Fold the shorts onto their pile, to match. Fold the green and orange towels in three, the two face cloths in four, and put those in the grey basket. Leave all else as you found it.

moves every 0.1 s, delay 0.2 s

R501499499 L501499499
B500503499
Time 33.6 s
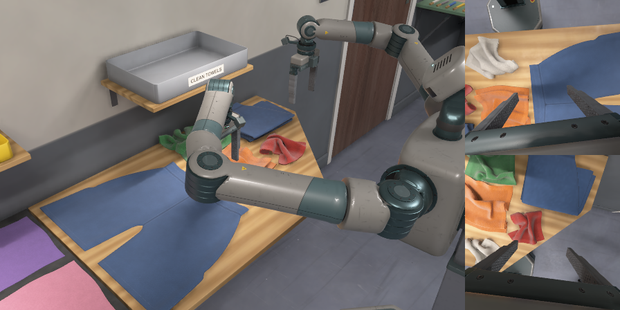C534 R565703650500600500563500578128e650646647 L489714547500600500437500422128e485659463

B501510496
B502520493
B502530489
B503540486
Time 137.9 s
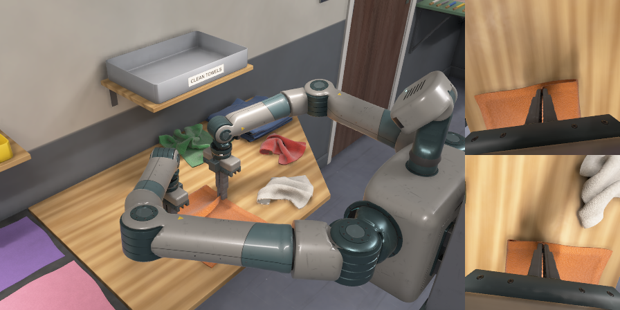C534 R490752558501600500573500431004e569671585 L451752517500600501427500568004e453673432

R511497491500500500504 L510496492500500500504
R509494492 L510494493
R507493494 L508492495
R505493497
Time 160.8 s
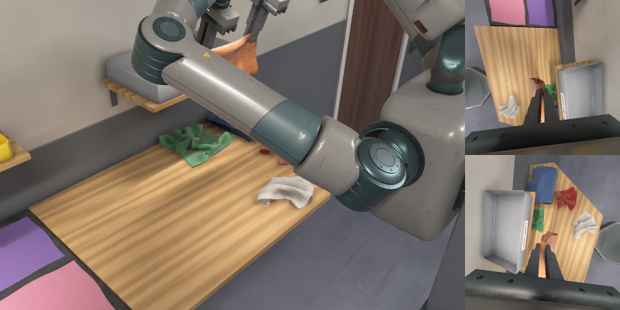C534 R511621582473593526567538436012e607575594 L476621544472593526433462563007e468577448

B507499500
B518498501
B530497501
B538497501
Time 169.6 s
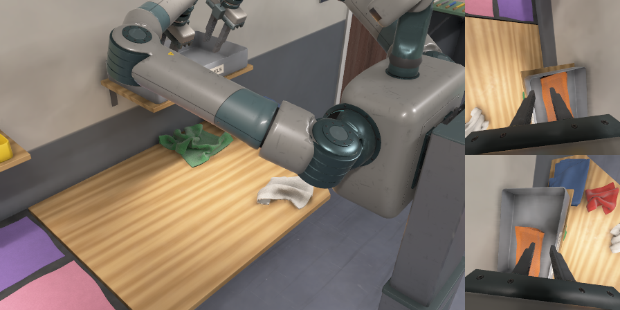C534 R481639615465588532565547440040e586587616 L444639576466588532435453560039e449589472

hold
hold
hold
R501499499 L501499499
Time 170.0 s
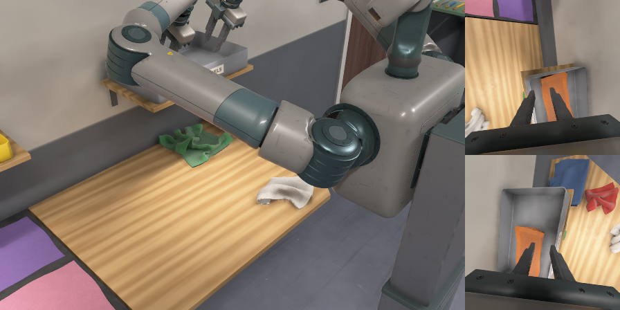C534 R481638615466588532565547440040e586587616 L444638576466588532435453560039e449589472

L502499499
R501498498
hold
hold
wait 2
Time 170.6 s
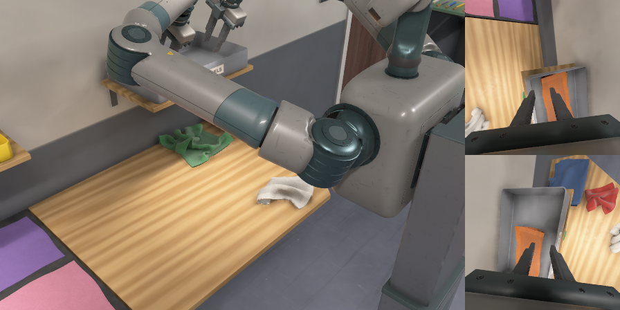C534 R480638615466588532565547440040e586587615 L445638576466588532435453560039e449589472

R509500494 L508500494
R518501488500500500495 L518501487500500500495
R532504480 L531504479
R541508474500500500496e523497509 L542507475500500500492e498498489
R547516474 L547515475e498500492
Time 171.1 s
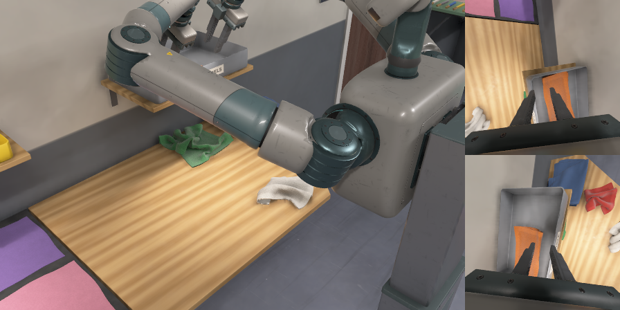C534 R482639613466588532565547440034e587587616 L446639575466588532435453560038e449589471

R547524478500500500495 L548523479500500500495e499503499
R543534487 L542534487500500500500e498510506
R537542495501500500496 L537541495500500500497
R531548502 L531548502500500500500
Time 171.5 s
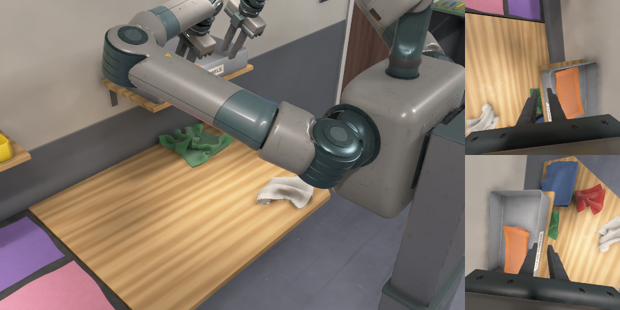C534 R496643604465588532564548440025e597586619 L461643566465588533436452560025e448588467

R527550505501500500497 L528550506501500500496
R524551508500500501500 L525551508501500501500
R523552509500500501497e518531512 L523551509501500501497
R520552511 L521552511
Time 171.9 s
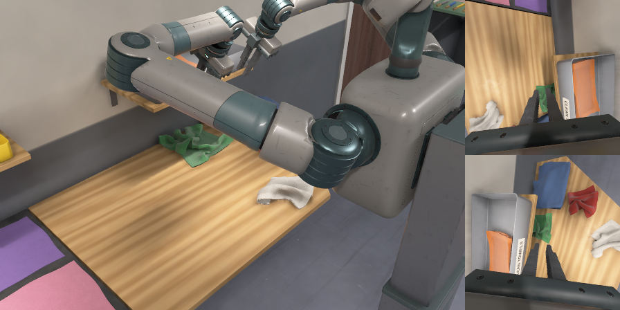C534 R508658604465587534564549441018e605594624 L472658566465588533436452560018e448594473

R518552512501500501496 L518553513501500501497e504531527
R515552515 L514553515
R512553516502500502500 L512553517502500502497
R509552518 L510552518
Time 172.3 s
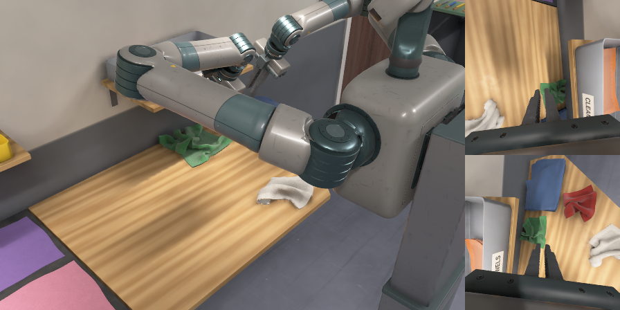C534 R515676608464587534563550441011e611605628 L479676569464587534436450559012e450604482

R507552519502500502496e508534504 L508552520502501502500
R504551520502500502500e507532503 L505551521502501502500
R502551520502500502495e505532502 L503552522502500502492
R500552521502500502500 L501551522502500502500
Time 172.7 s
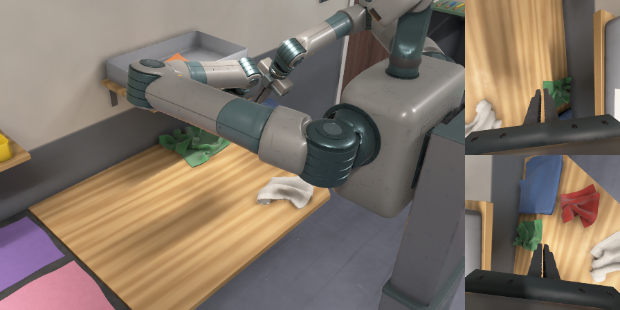C534 R518695614462586535563552442005e616617630 L483695576462586535437448558008e453616491

R498551522502500502500 L498551523502500502500
R494550523502500502500e498530499 L495549524503500502500e512536515
R490548524502500502500e493528498 L490549524e514534515
R483544527e485525496 L485544525
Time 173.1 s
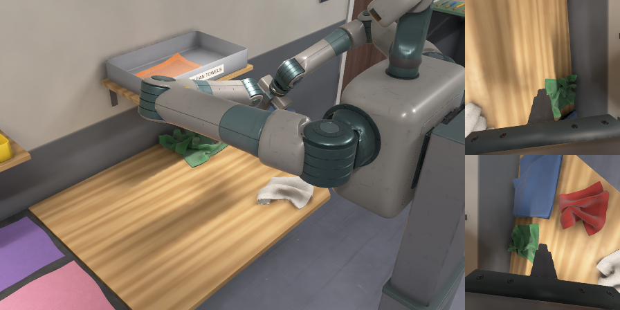C534 R519713622461584537561554443000e618628631 L483712584460584537439446557000e457629499

R477540529e481524495 L479541526501501501500
R472536531501500501500e476520494 L475536529
R469533531 L472534529
R467530532 L471531530502500501500
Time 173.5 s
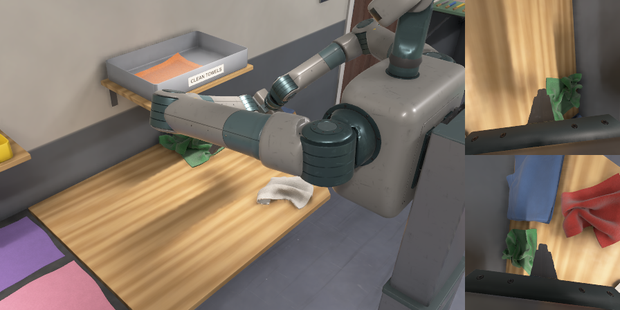C534 R514729631460583539561556443000e614637630 L479729593459583538439444556000e462640503

R465529532501500501500 L469529529
R463527532 L468528529
R464527531 L467527528
R470523525e465517485 L472524524
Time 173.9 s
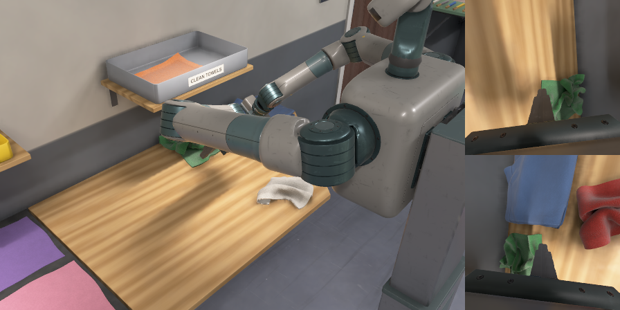C534 R504740643459582539560557444000e605643627 L470740604458582539440443556000e467648507

R478521518e472515486 L478521517
R488516509e481512490 L487517509
R495514503e488512492 L494513503
R499508499 L498508500
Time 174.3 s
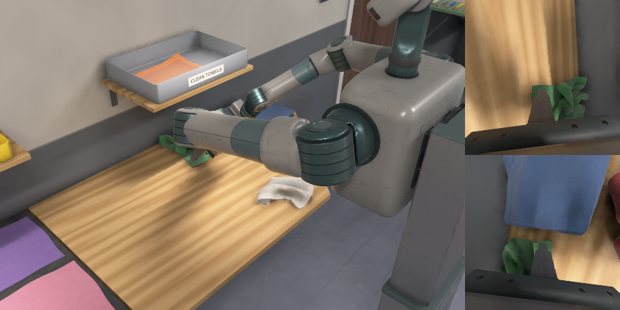C534 R493750653459582539560557444000e594649623 L460750613458582539440443556000e474656512

hold
hold
hold
R500500499
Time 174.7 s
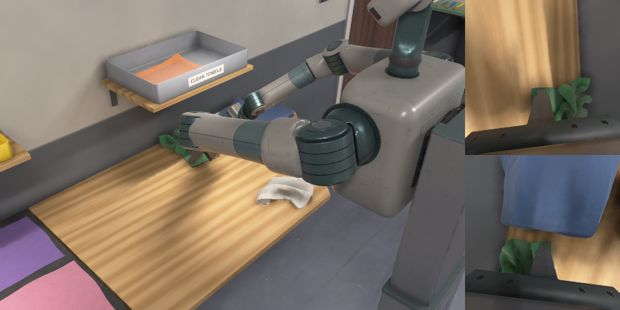C534 R492753654458582540560557444000e591651622 L459753615458582539440442556000e477659513

hold
R501500495 L501501495
R503501489 L503501489
R506501478 L506502478
R510501468 L509501467e479495481
R513501460 L513501460e476493477
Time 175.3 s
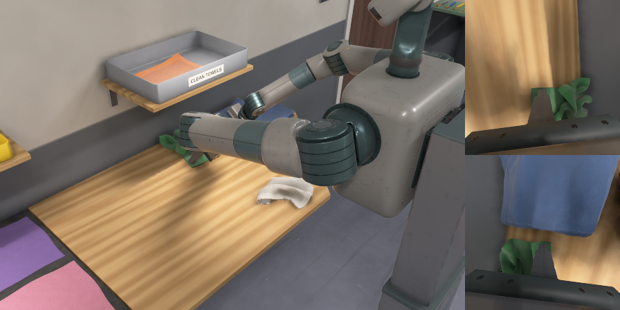C534 R492754653458582540560557444000e592652622 L459753614458582540440442556000e476659512

R515501457 L514502457
R517501457 L517502457
R520501458 L519502458
R523501460e511505502 L523502459
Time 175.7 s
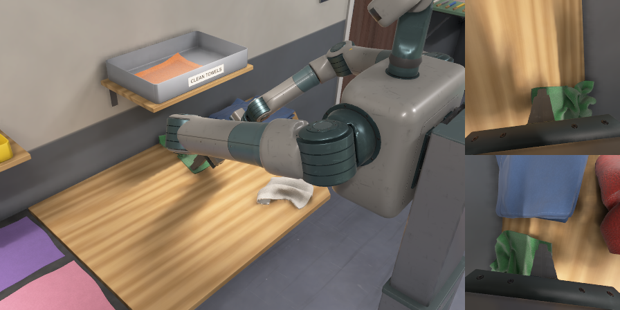C534 R495754642458582540560558444000e595653623 L462753603458581540440442555000e468657505

R525501461e512505502 L525502460
R527501463e512505502 L527502461
R528501464e513506502 L528502463
R530502465e514507502 L530502464
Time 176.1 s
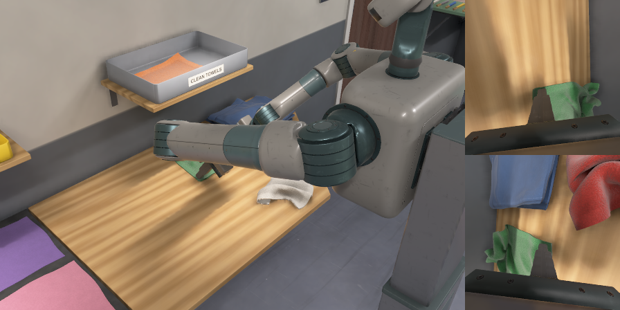C534 R502754629458582540560558444000e600655623 L469753589458581540440442555000e462657497

R531502465e514508501 L531502465
R529502469e513507501 L529502468
R525501475e509506500 L524502473
R517501482 L517502481
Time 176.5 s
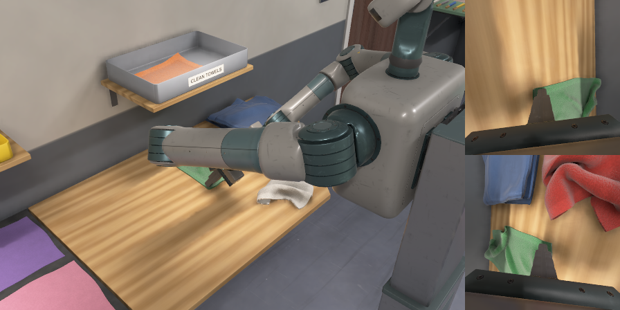C534 R511754617458582540560558444000e605657624 L478753578458581540440442555000e459658493

R510501489
hold
hold
hold
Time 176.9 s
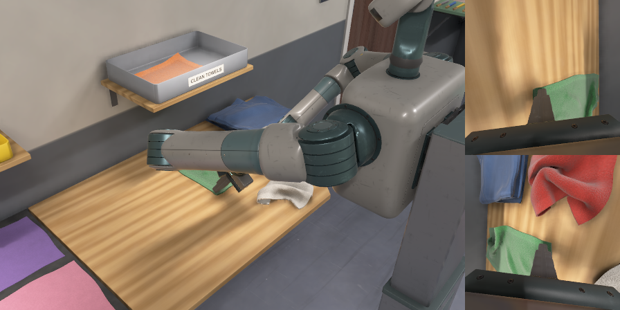C534 R517754610458582540560558444000e607659624 L484754571458581540440442555000e459660491

hold
hold
R502498499498500498510 L501498497497500497510
R501494499495500495514 L501494497495500494514
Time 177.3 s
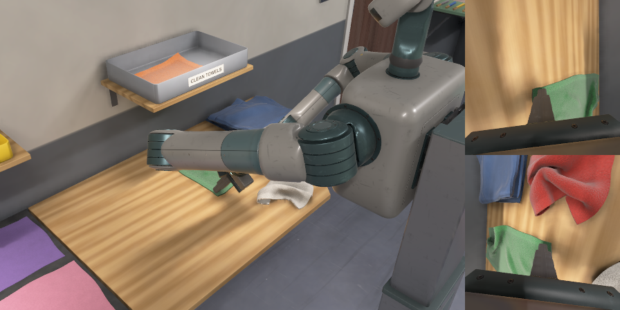C534 R517754610458582540560558444000e608659624 L484754571458581540440442555000e459660491

R503491499491500490500 L502491496491500490500
R501486500489500487508 L500486498489500488508
R500483500488500486500 L500483499488500486500e493472503
R501485497488500486508 L501485498487500486508e495474504
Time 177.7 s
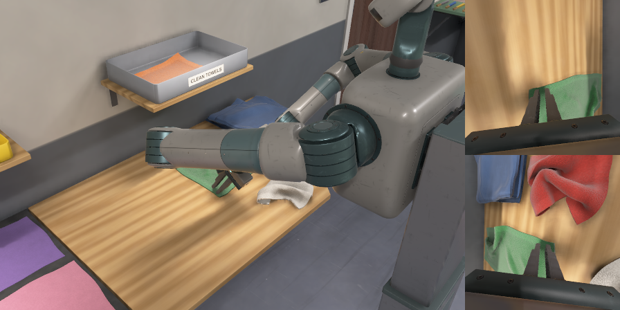C534 R517752610462585536562552442014e607656625 L484752570462585536438447558014e457657491

R503488496488500486500 L503488497488500485500e497478505
R504490495488500486507 L504490496487500485507e499486504
R504491495487500485500 L505491496488500485500e500490504
R504491495487500486504 L506491495488500486504
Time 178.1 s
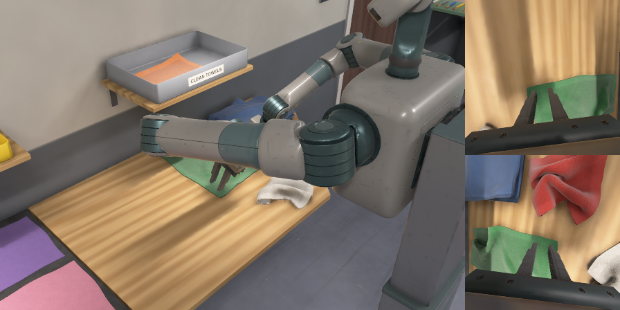C534 R518748610476594523569533435029e603646626 L484748570476594522431467564029e455648492

R504492495489500488500 L505493495490500488500
R504494495492500491500 L504494496492500491500
R503496496495500494500 L503496497
L502498498498500497500
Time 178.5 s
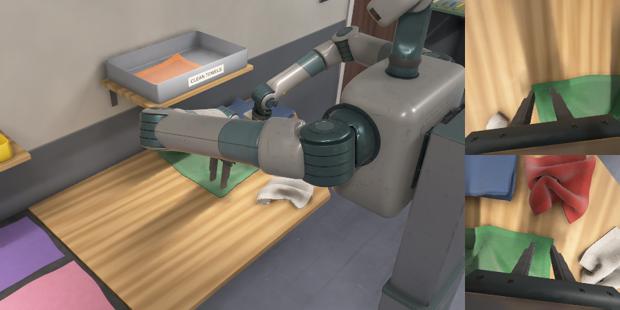C534 R519745608491599508572512432040e598641626 L486745569492599508427488568040e455645493

hold
L500499498
hold
hold
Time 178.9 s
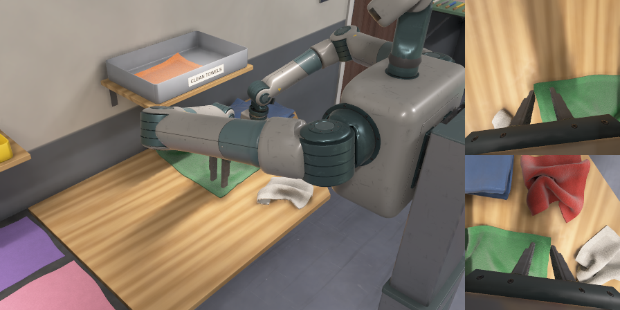C534 R519744608496600503573505432040e596640626 L486744568497600504427495568040e456645494

hold
hold
L500500499
R500499499
hold
L500499499
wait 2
R506509499500496500500e498503499 L503509495500499500500
R510520498500492500500 L506520492500497500500
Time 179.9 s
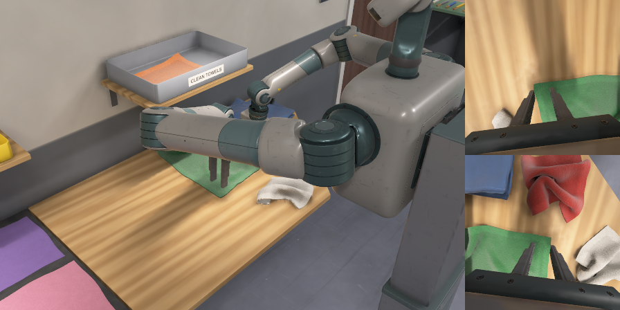C534 R519744608496600503573505432040e596640626 L486744568497600504427495568040e456645494

R511530498501492500500 L507531491
R506532499501494500500 L504532495
R502523499 L502523497500499501500
hold
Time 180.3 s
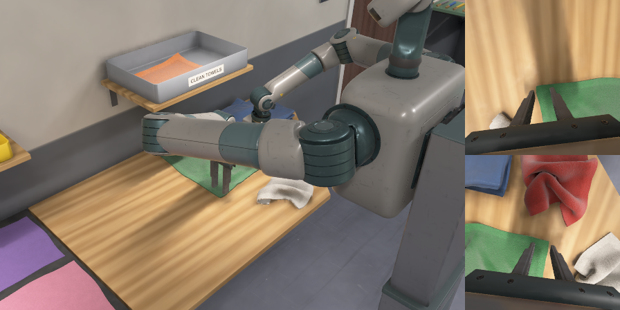C534 R522751607496600504578505437040e597642625 L488751566497600503425495566040e456649493

hold
hold
hold
R500502499499500500493 L499502500500500499493
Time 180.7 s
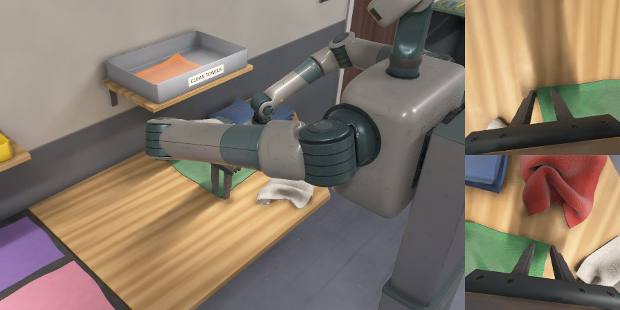C534 R522755608496600504579506439041e596646625 L488755566496600504425494566041e458653494

R499502500499500500486 L498502501500500499486
R497502501 L496502502
R497502502500500499492 L496502502500500500479
R496502502 L496502502
R497502502500500500494 L496502502500500500472
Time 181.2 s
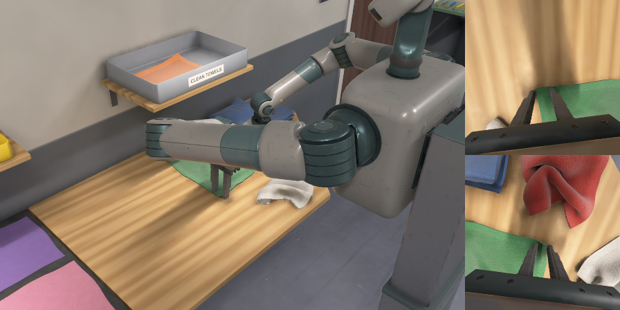C534 R521755608495600504579506439026e596646625 L488755567496600504425494566040e458653494

R496502503 L497502501
R497502502500501500494 L496503501499500500494
R496502503500501500494 L495503502499500500494
R496503503 L495503502
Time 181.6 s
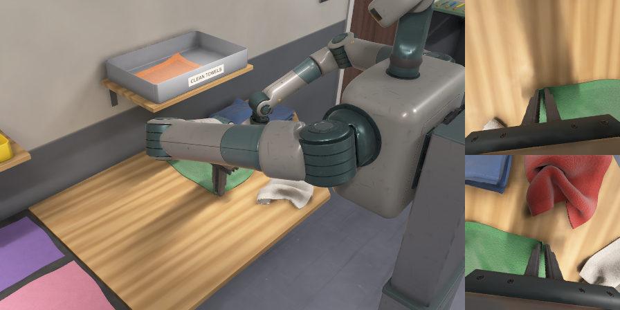C534 R520755609495600504579506439012e595646624 L486755568496600504425494566012e458653494

hold
hold
R500503500500500499490
hold
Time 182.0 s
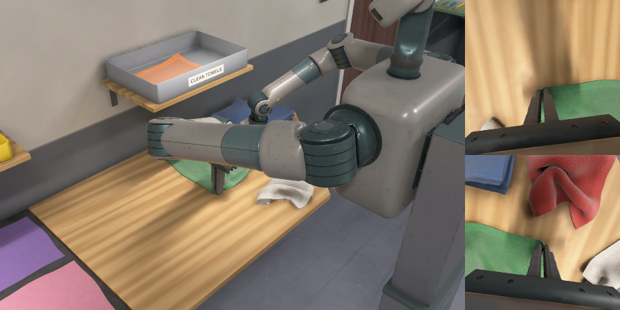C534 R519755610495600504578506438006e594646624 L485755569496600504425494566007e458653495

hold
hold
hold
hold
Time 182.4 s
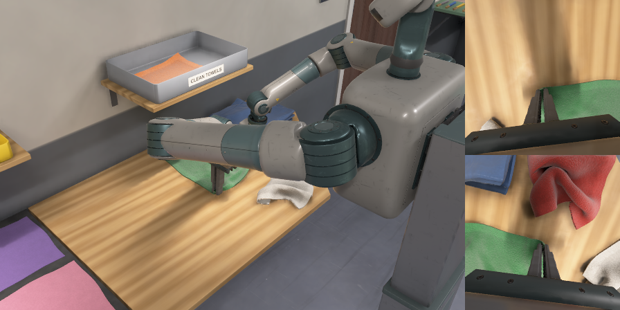C534 R519755610496600504578506438005e594646624 L485755569496600504425494566007e458653495

R502494498500501500500 L499494499e499494501
R503484496500503500500 L499484499500501500500e496487499
R505469494500504501500 L499469498501502501500e492478497
R506455491500506501500 L501455496e490472495
R507446490501506501500 L502447494501502501500e489468493
R506445488501505501500 L502445493501502501500e490468493
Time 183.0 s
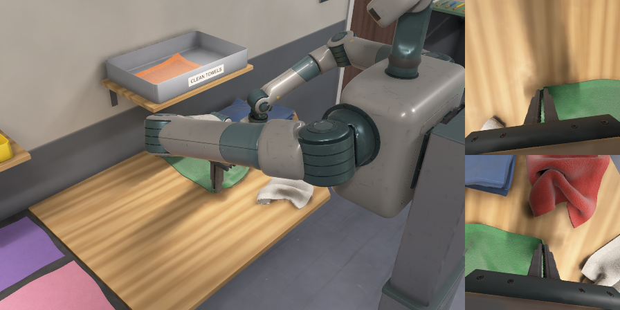C534 R519752609496600504577506436004e595644625 L484751569496600504425494566007e457649494

R505446489501503501500 L501446493501501501500e490467491
R504447490501501502500 L501447492502501502500
R503447490502501502500 L502447491502500502500
R503447489502500502500 L503446489502500503500
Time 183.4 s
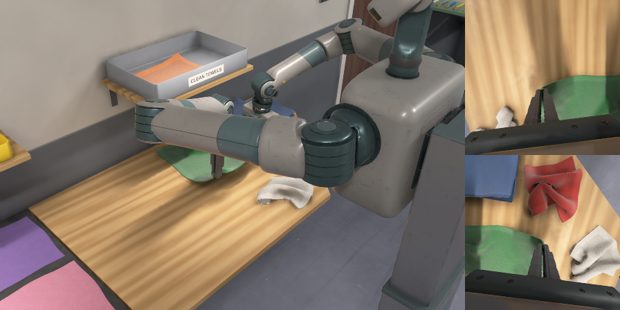C534 R521734606494600506573508432004e599633627 L485733567494600506427492568007e453638491

R502446488502500502500e502469500 L503446487
R502446488502500502500 L503447487501500502500
R501447487502501502500 L501447486502500502500e495466487
R500448486502501502500 L500448486502500502500e495465485
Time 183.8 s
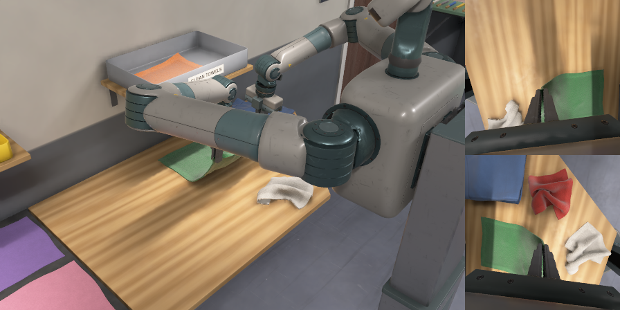C534 R522716603491599508573512432004e603624628 L485715564491599508427488568007e450626487

R498448485502500502500 L498447485502500502500
R497448483502500502500 L497449483501500502500
R495449481502500502500 L495449481501500502500
R493449479502500502500 L494450479502500502500
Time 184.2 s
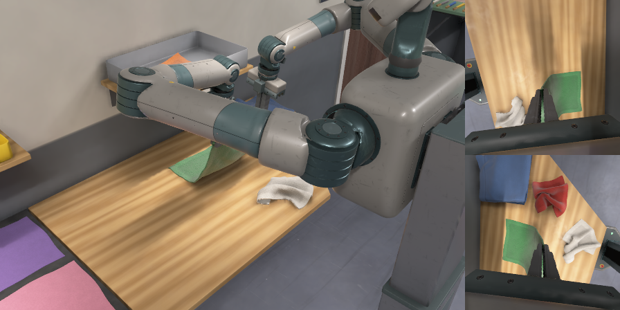C534 R521698599488599511572516432004e604613628 L485698560489599511428485567007e448614482

R492450478502500502500 L492451478502500502500
R491451476502500502500e485470489 L491452476502500502500e498472472
R490453474e483469487 L490453474501500502500e499472471
R489454473 L489453473
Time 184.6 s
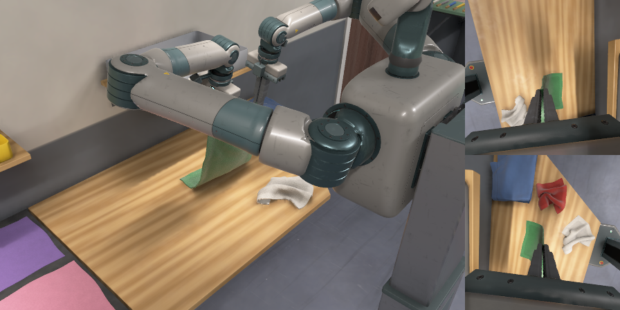C534 R519681593486598513572519433004e601603626 L483681554487598513428481567007e446604474

R487455472 L487455471
R484456471 L484457470
R483459469 L483459469
R482462467 L482462466
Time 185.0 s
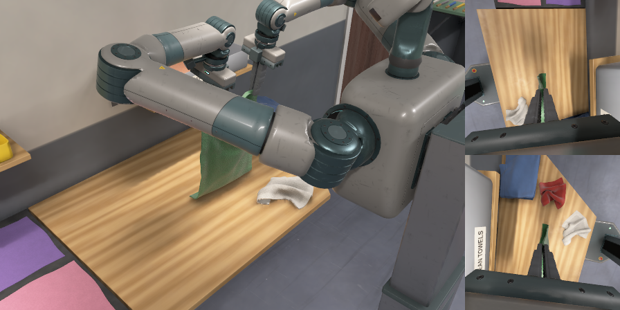C534 R515665584485598514572520433004e596593621 L479665545485598515428479567007e445595463

R481468463 L481468463
R482475459e468480474 L481475458e498495454
R485483454499500499500e467483473 L484483453499500499500e499499452
R490490450498500499500 L489490449498500498500e499504451
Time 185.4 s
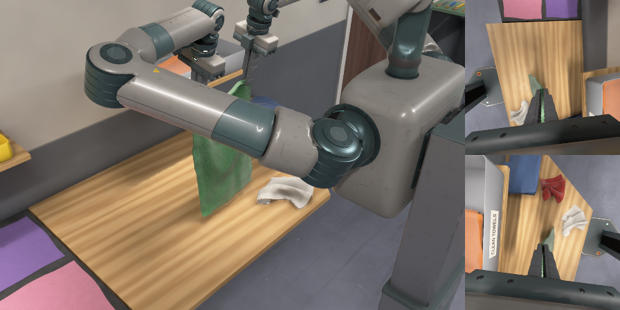C534 R508652574485598514572520433004e586584615 L472652534485598515428479567007e443591449

R496495448497500498500 L496494447497500497500e500507453
R501497449497500498500 L501497448497500497500e501509456
R505498456498500498500 L504498455497500498500e503505462
R507498464498500498500 L506498464497500498500e503504470
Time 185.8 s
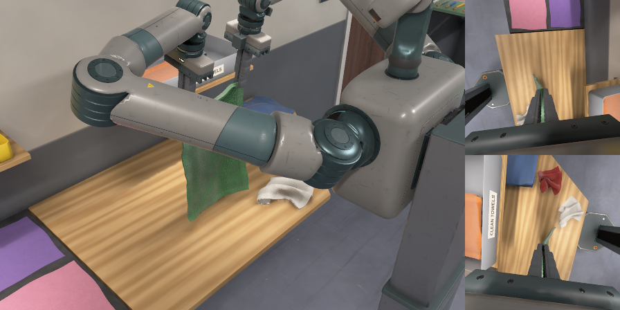C534 R503648557487598512572518433004e575578606 L466648518487598513428481567007e443591432

R507499474 L506498474e502504480
R506499483 L506499482
R504499491 L504499490
hold
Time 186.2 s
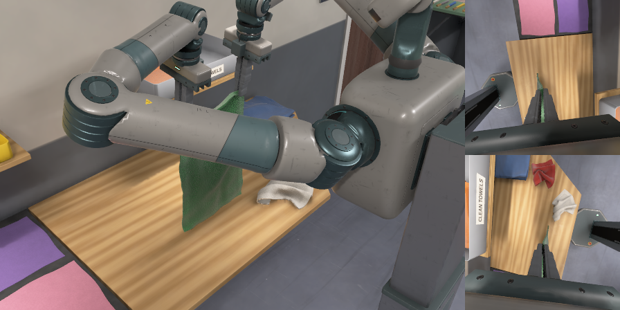C534 R504647544489599510573515433004e568576600 L467647504489599511428485568007e443593420

hold
R501499499500501500500
hold
R502499500
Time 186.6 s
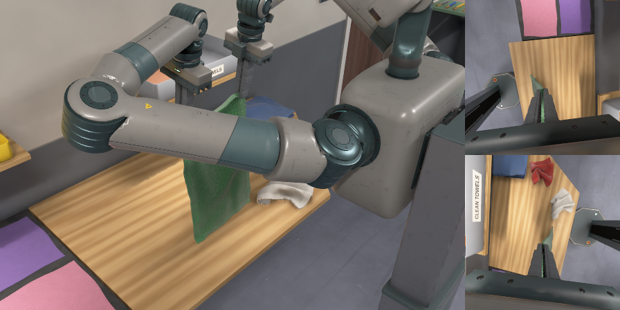C534 R504647541490599510573514433004e567575599 L467647502490599510428486568007e443593417

hold
hold
L502499501
R503499502 L503499502
